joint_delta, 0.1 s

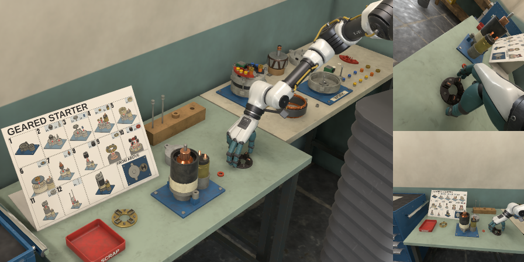R joints -36 53 104 55 -27 -14, 278 -424 22, 0 0 -100, 94 34 0, 84, tips 15 -3 124, 23 96 126, 6 96 125, -10 40 64, -21 39 58. Torso joints 449. Base. Camera 1203 754 1107, -44 -70 -56, -86 50 5

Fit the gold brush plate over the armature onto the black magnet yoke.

R468542526476525562501t500500500i500500500m500500500r500500502l500500501 B500500500
